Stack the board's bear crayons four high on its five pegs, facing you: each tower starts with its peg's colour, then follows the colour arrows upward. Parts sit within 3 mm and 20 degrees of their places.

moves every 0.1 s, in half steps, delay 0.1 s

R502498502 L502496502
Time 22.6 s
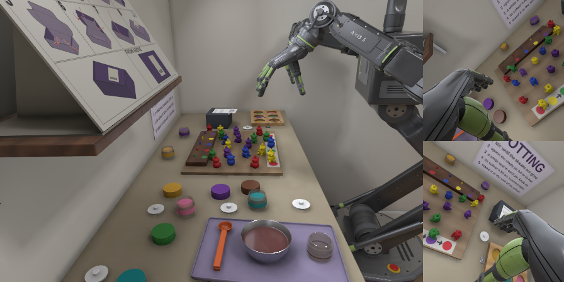C522 R563557548499600500403499526096t515488623i521606624m504606625r487607622l472604602e603514617 L548548458499600500597501475096t515512623i521394624m504394625r487393622l472396602e618537405

B502503504
B506512515
B511524531
B516536545
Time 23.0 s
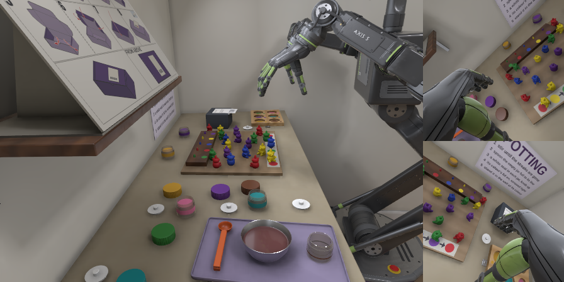C522 R561556544499600500403499523096t515488623i521606624m504606625r487607622l472604602e600514614 L548547454499600500597501478096t515512623i521394624m504394625r487393622l472396602e619537403

B521545556
B523552564
B524555568
B523554567
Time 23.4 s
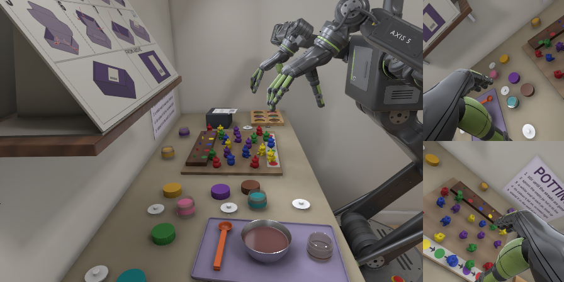C522 R546557506500600500400500506096t515488623i521606624m504606625r487607622l472604602e575514586 L549548415500600500600500495096t515512623i521394624m504394625r487393622l472396602e627537381

B521550563
B519544555
B516535544
B511523531
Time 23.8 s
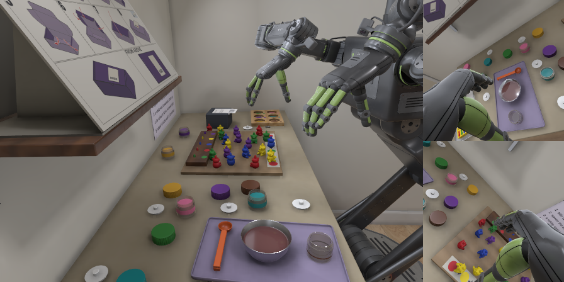C522 R540557466499600500401499488096t515488623i521606624m504606625r487607622l472604602e553514549 L559548377499600500599501513096t515512623i521394624m504394625r487393622l472396602e643537357

B505511515
hold
L501494510
hold
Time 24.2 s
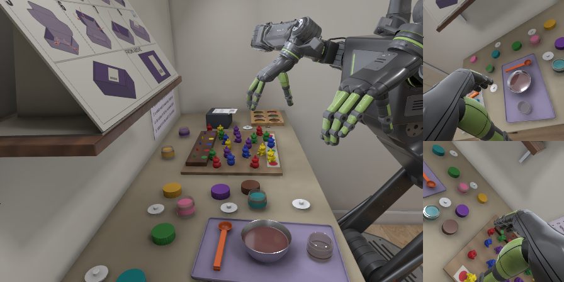C522 R540557459499600500401499484096t515488623i521606624m504606625r487607622l472604602e548514538 L562548371499600500599501517096t515512623i521394624m504394625r487393622l472396602e648537350

hold
hold
hold
R503498504
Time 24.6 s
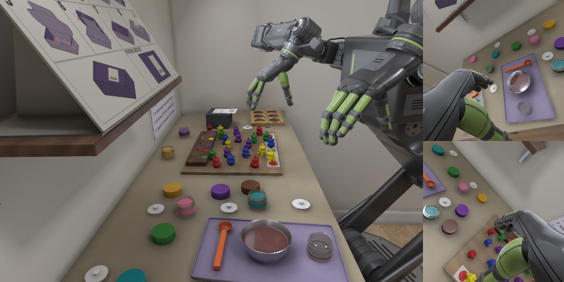C522 R539557458499600500401499484096t515488623i521606624m504606625r487607622l472604602e548514537 L562548369500600500599500517096t515512623i521394624m504394625r487393622l472396602e648537350

hold
hold
hold
Rm500497500
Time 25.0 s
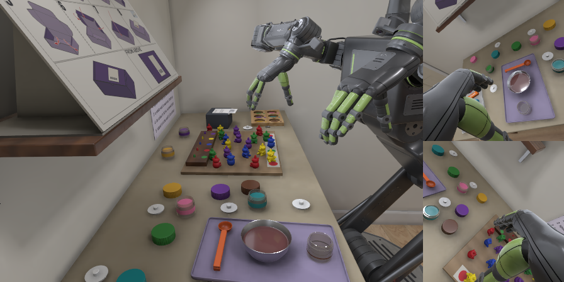C522 R540557458499600500401499484096t515488623i521606624m504606625r487607622l472604602e547514537 L562548370499600500599501517096t515512623i521394624m504394625r487393622l472396602e648537350

Ri498500500m500480498r500487501l500497502
Ri496500500m500453483r500460494l502476507
Ri495500500m502444459r502439468l506444494
Rm502459454r503448451l507438465
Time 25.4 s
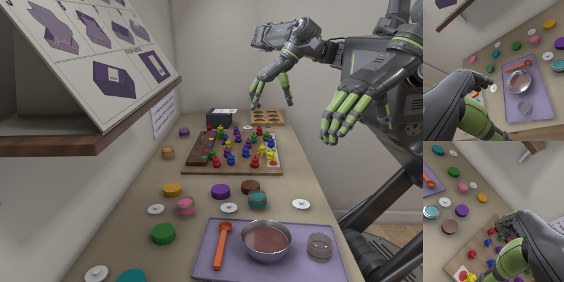C522 R540557458499600500401499484086t515488623i518605624m504572617r487579620l473590608e547514537 L562548370500600500599500517096t515512623i521394624m504394625r487393622l472396602e648537350

Ri498500500m502483466r502474452l505460454
Rr501495473l502489463
Rr500500490l500501487
Rt500502501i499498501r500500497l500502494
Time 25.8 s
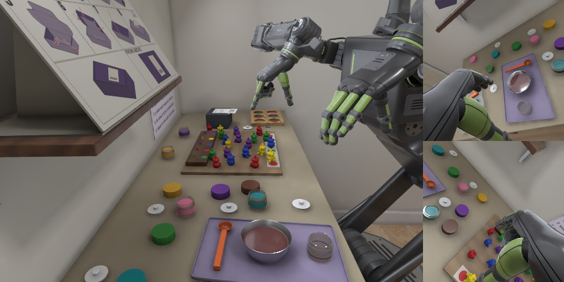C522 R540557458499600500401499484072t515488623i516605624m506543575r490540568l479538563e547514537 L562548370500600500599500517096t515512623i521394624m504394625r487393622l472396602e648537350

Rt500512501i499489501
R502498505500502500500i500488501
R503502511500508500500t500513501i500488500
R505508516500512500500i500489500
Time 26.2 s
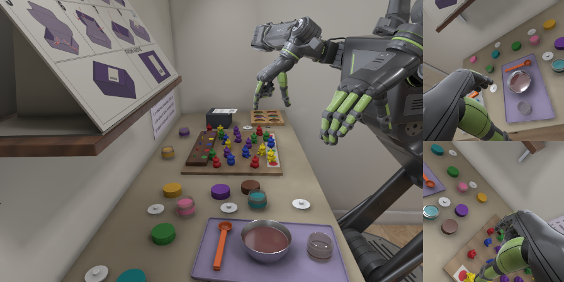C522 R540557458499600500401499485055t515499626i515594625m506543575r490540566l478539559e547514537 L562548370500600500599500517096t515512623i521394624m504394625r487393622l472396602e648537350

R507520522500516500500t500505498i500487500
R507534524500518500500t500509499i500487500e499504502
R506544526500520500500t500511500i500488500e502494501
R506544526500520500500t500512500i500495500e500498504
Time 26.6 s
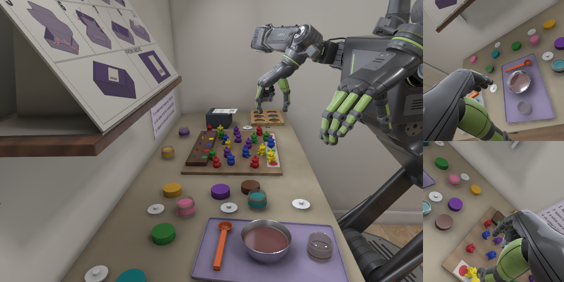C522 R541563462500600500400500497038t515508624i515579625m506543575r490540566l478539559e547515538 L562548370500600500599500517096t515512623i521394624m504394625r487393622l472396602e648537350

R506546526500520500500t500511500i500495500e496510503
R507546524500518500500t500504499i500494499m500500499e496512498
R506546523500518500500t500498500i500499500e500500496
R505546525500520500500t500499500i500499500e499504493
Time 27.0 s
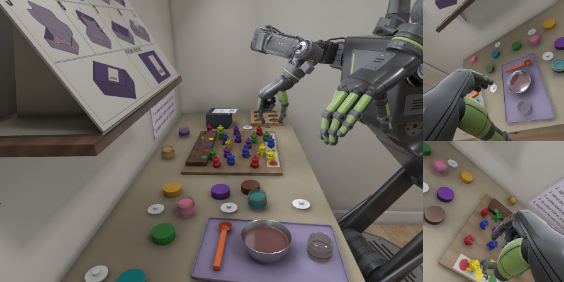C522 R542573467500600500401500511024t515519624i515572625m506543574r490540566l478539559e547516538 L562548370499600500599500517096t515512623i521394624m504394625r487393622l472396602e648537350

R505546525500520500500t501514498i502488497m500500499r500501499l501500499e497514494
R507546524500520500500t500505500i500499500m500500501r500501500l501500500
R507548524500518500500t501512498i501489498m500500499r500500499l500500499
R507548524500518500500t499496501i498507502m500501501r500500501l500500501
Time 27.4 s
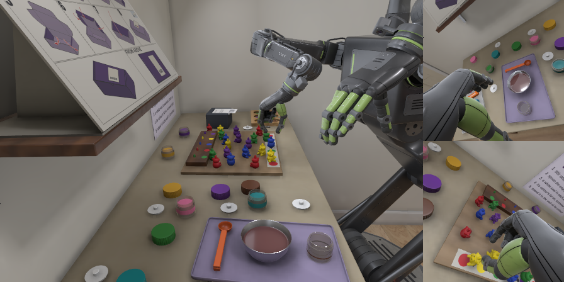C522 R543583472500600499403500526015t516525623i516567624m506543574r490541565l479539559e546519537 L562548370499600500599501517096t515512623i521394624m504394625r487393622l472396602e648537350

R506544523499518502500i499505501
R507540522500516500500
R505530516500512500500
R503518511500508500500i500501500
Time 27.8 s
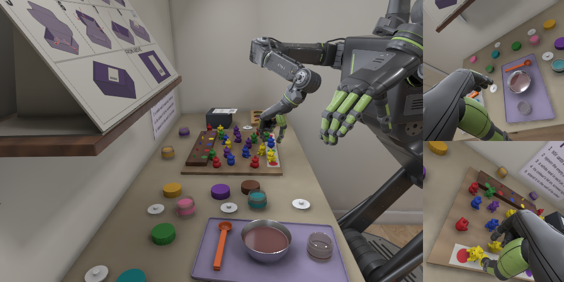C522 R543593476500600499407500538021t515522624i515572625m506544574r490540566l479539560e545526537 L562548370499600500599500517096t515512623i521394624m504394625r487393622l472396602e648537350

R502508505
hold
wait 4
R503496504
hold
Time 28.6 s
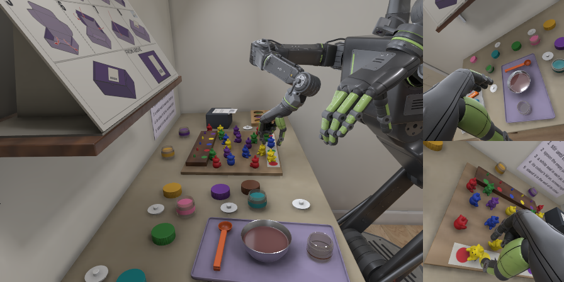C522 R543595477500600499408500540022t515521624i515572625m506544574r490540566l479539560e545528537 L562548370500600500599500517096t515512623i521394624m504394625r487393622l472396602e648537350

hold
R501514498
R498530495499500502500t500505500i500495500
R498538495e499518486
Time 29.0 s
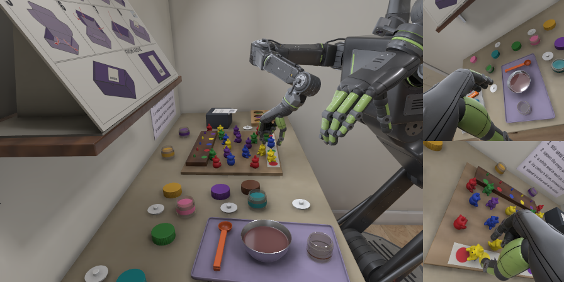C522 R544596477500600499408500540022t515521624i515572625m506544574r490540566l479539560e545528537 L562548370499600500599500517096t515512623i521394624m504394625r487393622l472396602e648537350

R500538500i500495500
R500528500t500504500i500495500
R501518503t500504500i500495500
Ri500495500
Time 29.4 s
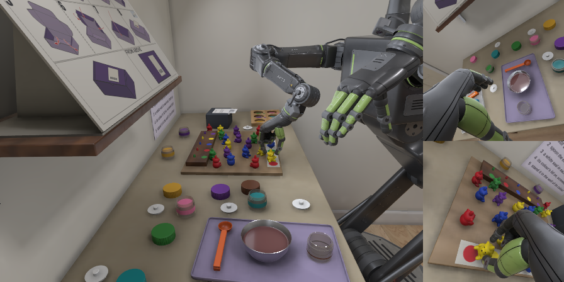C522 R543604476499600499408499540014t515527624i515567626m506544574r490540566l479539560e545532535 L562548370500600500599500517096t515512623i521394624m504394625r487393622l472396602e648538350

Rt500504500i500494500
R502498501t500502499i500497499
Rt501506499i501493498m500500498r500500498l500500498
Rt500507498m500500497r500500497l501500497
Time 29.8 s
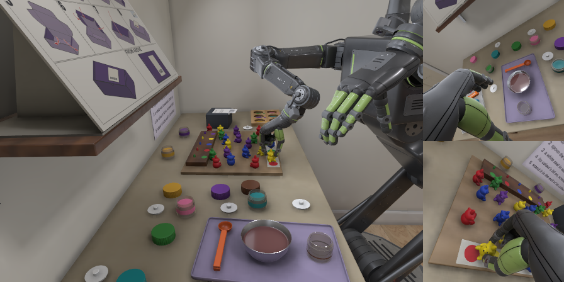C522 R543605476499600499408499540010t515528625i515563626m506544574r490540566l479539560e545533535 L562548370500600500599500517096t515512623i521394624m504394625r487393622l472396602e648537350

Rt500508498i501493498
Rm500500497r500500497l501500497
R501492503t501508498m500500497r500500497
R499480506m500500497l500500498
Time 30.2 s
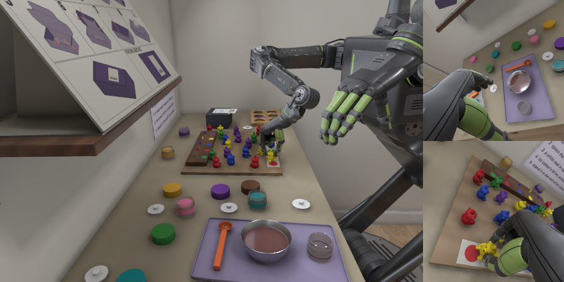C522 R543605476499600499408499540009t515529624i515562625m506544571r490540563l479540556e545533535 L562548370500600500599500517096t515512623i521394624m504394625r487393622l472396602e648538350

R485458515500492500500m500500497r500500497l500500498
R469440529500482500500
R445436548500468500500m500500497r500501498l500501498e513444593
R427442565500456500500e526450621
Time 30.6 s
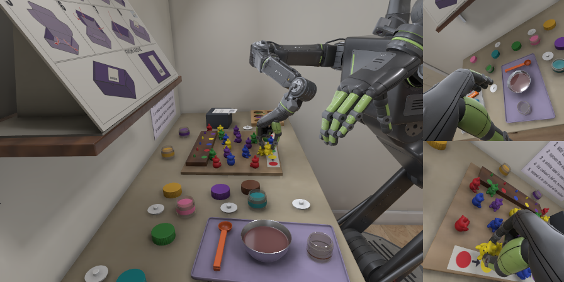C522 R540597479499600499406499534009t515529624i515562625m506544568r490540560l479540554e545528541 L562548370500600500599500517096t515512623i521394624m504394625r487393622l472396602e648537350

R416462573498450499500e537470629
R415484574498450499500m500500498r500501499l500501499
R412494575500448500500
R412498575500448500500
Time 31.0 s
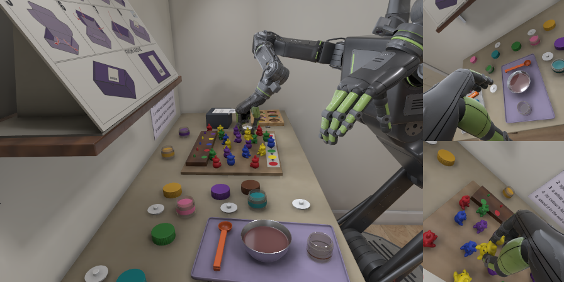C522 R522589493500600499400500500009t515529624i515562625m506544565r490541559l478541553e552521568 L562548370499600500599501517096t515512623i521394624m504394625r487393622l472396602e648537350

R413502573500448500500
R413506573499450502500
R416510571499452502500e521510532
R423514568499456502500
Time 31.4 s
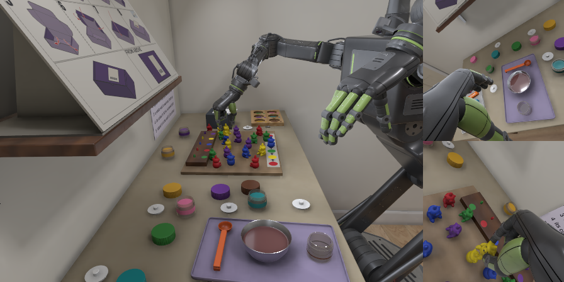C522 R503590508501600500407501463009t515529624i515562625m506544564r490542558l478541552e561524584 L562548370499600500599501517096t515512623i521394624m504394625r487393622l472396602e648537350

R426514562499458502500
R429516560499458502500
R442512548499466502500
R465508531501478503500e490538490
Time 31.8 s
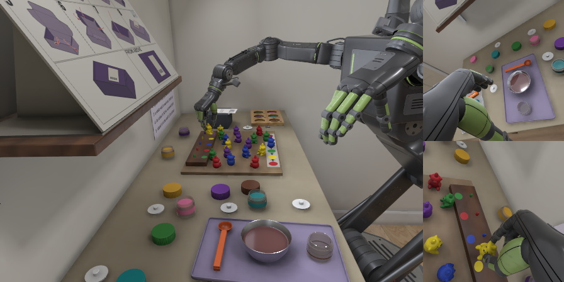C522 R485594523502600499425501434009t515529624i515562625m506544564r490542558l478541552e560531584 L562548370500600500599500517096t515512623i521394624m504394625r487393622l472396602e649536350

R485504515501488503500
hold
hold
hold
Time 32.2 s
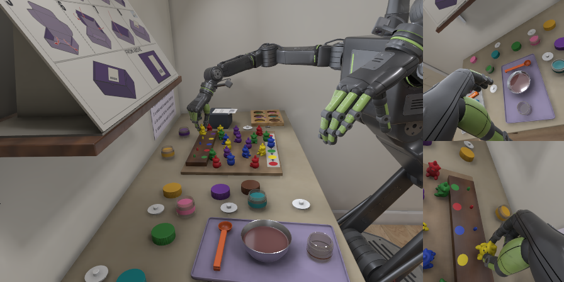C522 R482595526501600500430500428009t515529624i515562625m506544564r490542558l478541552e560535584 L562548370499600500599501517096t515512623i521394624m504394625r487393622l472396602e648537350

hold
hold
R501502503
R502504505501500498500
R501506507
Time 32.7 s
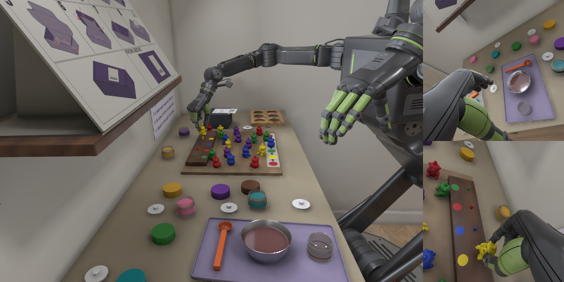C522 R482595526501600500430500428009t515529624i515562625m506544564r490542558l478541552e559535584 L562548370500600500599500517096t515512623i521394624m504394625r487393622l472396602e648537350

R502506505
R502506505500498500500
R502506505
R501506503
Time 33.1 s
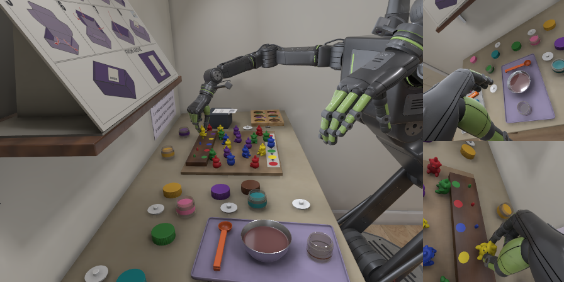C522 R482597527502600500431501428009t515529624i515562625m506544564r490542558l478541552e559536583 L562548370500600500599500517096t515512623i521394624m504394625r487393622l472396602e648537350

R502508501
R502508501
R502508501
R502506501
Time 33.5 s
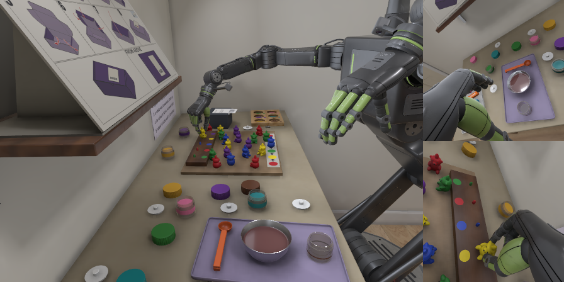C522 R482599527502600500431501428009t515529624i515562625m506544564r490542558l478541552e559537583 L562548370500600500599500517096t515512623i521394624m504394625r487393622l472396602e648537350

R502506501t500504499i500496499
Rt500501500i500499500
Rt500498500i500502500
R501494503t500496500i500504500
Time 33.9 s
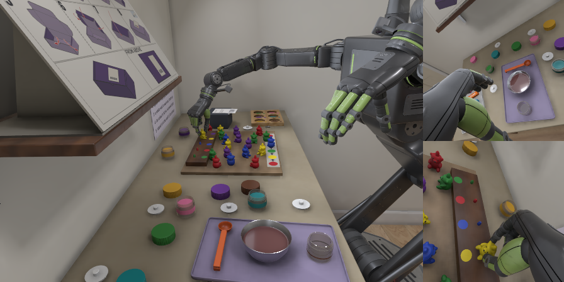C522 R482601527502600500431501428010t515529624i515563626m506544564r490542558l478541552e559537583 L562548370500600500599500517096t515512623i521394624m504394625r487393622l472396602e648537350

R501492503t500491500i500510500m500500502r500500502l500500502
Rm500498504r500500503l501498503
Rt500496500i500505500m500499507r500500504l500499503
Rm500499507r500500504l501498503
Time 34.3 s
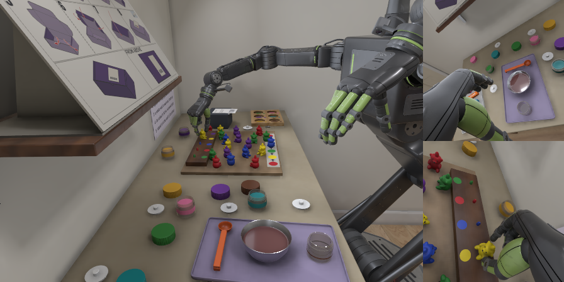C522 R481600527502600500431501428022t515521624i515572626m506543567r490541560l478540555e559537583 L562548370500600500599500517096t515512623i521394624m504394625r487393622l472396602e648537350

Rm500501506l501498503
R502492501l501499503
R502482501r500500502
R505466503500498500500
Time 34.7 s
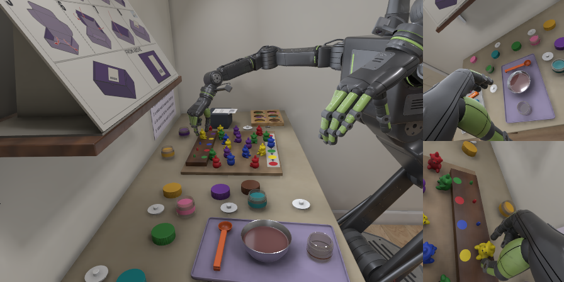C522 R481600527502600500431501428022t515521624i515573626m507543573r490541564l479538558e559537583 L562548370500600500599500517096t515512623i521394624m504394625r487393622l472396602e648537350

R513448505500494500500l500500501
R534450514500480500500r500499501
R565470531500458500500e535494541
R592496545500438500500e547508552
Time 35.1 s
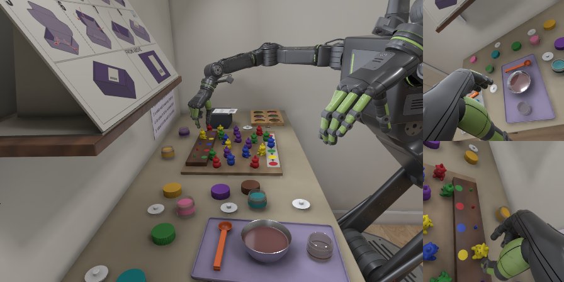C522 R485591529501600501436501423022t515521624i515573626m507544574r490541565l479539559e562534586 L562548370500600500599500517096t515512623i521394624m504394625r487393622l472396602e648537350

R608510553497428501500e553518553
R612520553497426501500e551518548
R609520550498426499500
R590516539498440499500
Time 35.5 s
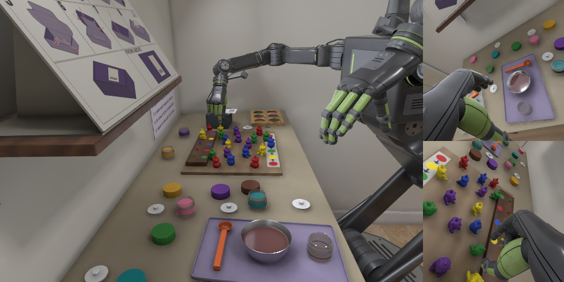C522 R506592539500600501480501402022t515521624i515573626m507544574r490540566l479539559e572536598 L562548370500600500599500517096t515512623i521394624m504394625r487393622l472396602e648537350

R558510527498462499500
R529506513499480497500
R512502504
hold
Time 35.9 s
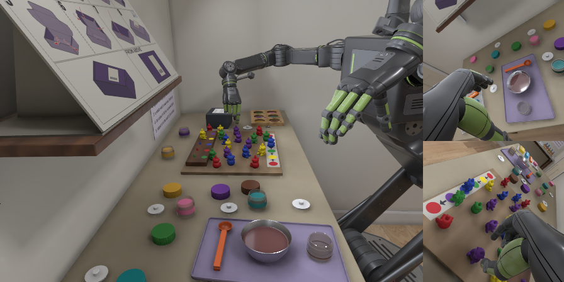C522 R519595545500600500511500401022t515521624i515573626m507544574r490540566l479539559e578538602 L562548370500600500599500517096t515512623i521394624m504394625r487393622l472396602e648537350

R502498501500500500500
hold
R499508502
R497524501
R497536501502500501500t500505500i500494500
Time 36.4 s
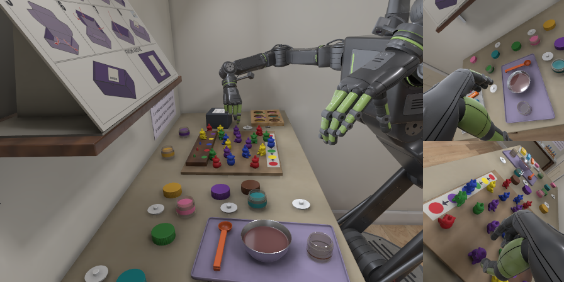C522 R519596545500600500512500401022t515521624i515573626m507544574r490540566l479539559e577539601 L562548370499600500599501517096t515512623i521394624m504394625r487393622l472396602e648537350

R500540500
R502536501i500494500
R502526501t500504500i500494500
R502512501t500504500i500494500
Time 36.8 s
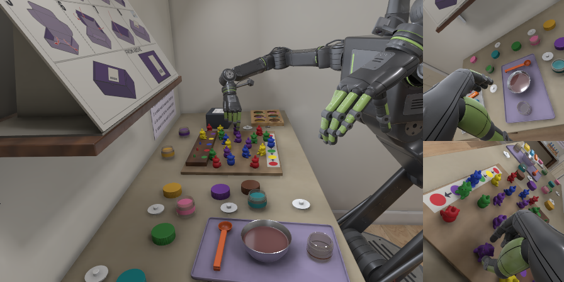C522 R518604545500600501512501401015t515525624i515567626m507544574r490540566l479539559e577541601 L562548370500600500599500517096t515512623i521394624m504394625r487393622l472396602e648537350

Ri500493500
R500498500t500499500i500497499
Rt500504499i501494498m500500499r500500499
Rt500508498i501493497m500500497r500500497l500500498
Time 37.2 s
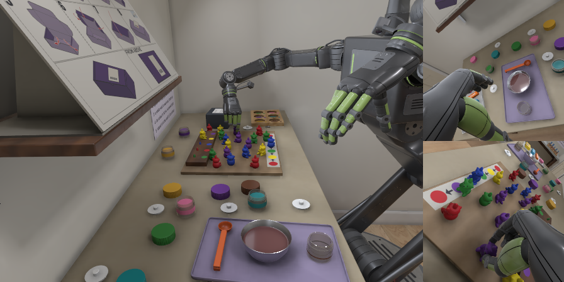C522 R518605545500600500512501401011t515527625i515562626m507544574r490540566l479539559e577542601 L562548370500600500599500517096t515512623i521394624m504394625r487393622l472396602e648537350

Rl501500497
Rt501509498m500500497r500500497
R498494499500504500500t501508498i501494499m500500497r500500497l501501497
R491486500500510500500m500500497
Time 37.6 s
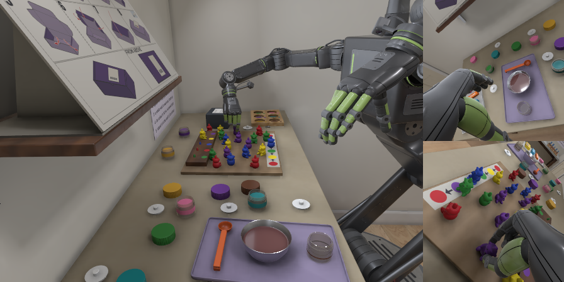C522 R518605545500600500512501401010t515528624i516561625m507544571r490540563l479539557e577542601 L562548370500600500599500517096t515512623i521394624m504394625r487393622l472396602e648537350

R474466497502524501500m500500497r500500497l500500498
R452444497502546501500t500505499i501494498m500500497l500501498e497474501
R435436495504562500500t500503500i500496499r499501498
R427444492504570500500m500500499r499501500l500501500
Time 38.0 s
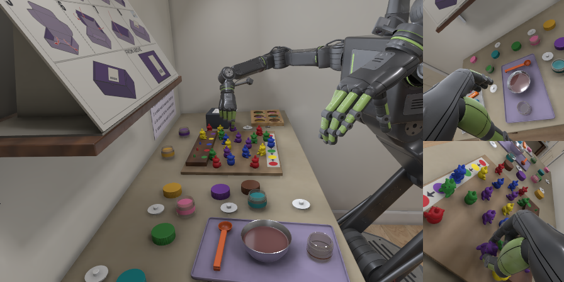C522 R512599545500600501493501400009t515529624i516561626m507544567r491540560l479539554e576539601 L562548370500600500599500517096t515512623i521394624m504394625r487393622l472396602e648537350

R423466491504572500500t500504499i500497499m500500501
R422490492504574497500l500500501
R424510493504572497500t501505499i501496499e465486468
R428522495504568497500t501506499i501494499e461488463
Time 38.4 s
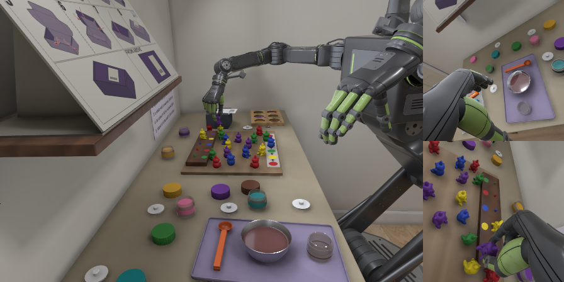C522 R496592543503600504443505418010t515528624i515561625m507544567r490541560l479540554e572535597 L562548370500600500599500517096t515512623i521394624m504394625r487393622l472396602e648537350

R443524497503554499500t500507499m500500499l500500499e466492466
R465518497502534501500t500508498i501492498m500500498r500501499
R485510499502518501500r500501498
Rt501506498i501493498l501501499
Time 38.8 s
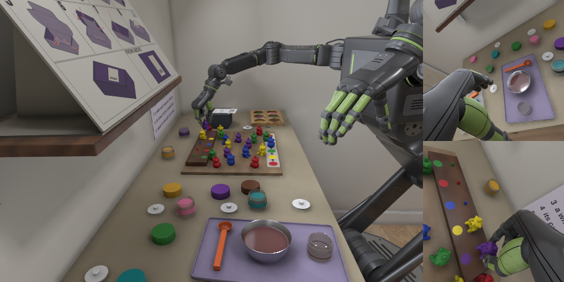C522 R484596542506600504416507446009t515529624i516561626m507544567r490541559l478540554e565533590 L562548370500600500599500517096t515512623i521394624m504394625r487393622l472396602e648538350

R501500503t500504499i500495499r500500499l501500500
Rm500500501r500500501l501500501
R502500501t500505499r500499502
Rm500500502
